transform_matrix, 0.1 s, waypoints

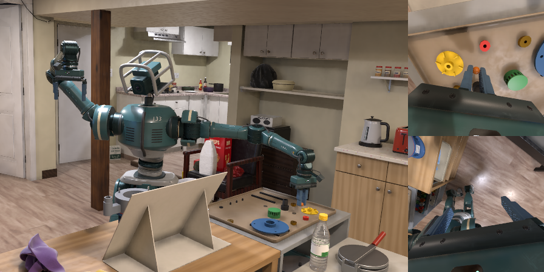R 297 -292 467, 0 0 -100, 0 -100 0, 110. L 295 740 62, 1 0 -100, 47 -88 0, 15. Base. Camera 2036 377 652, -98 -5 -18, -6 100 5
right matrix: 1.000 0.000 0.000 0.297 0.000 -1.000 0.000 -0.292 0.000 0.000 -1.000 0.467; gripper: 0.110
left matrix: 0.880 0.474 0.012 0.295 0.474 -0.880 0.003 0.740 0.012 0.003 -1.000 0.062; gripper: 0.015
base: 0.000 0.000 0.000

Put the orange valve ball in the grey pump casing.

left matrix: 0.882 0.471 0.010 0.291 0.471 -0.882 0.001 0.732 0.009 0.004 -1.000 0.073; gripper: 0.011
base: 0.000 -0.001 0.000
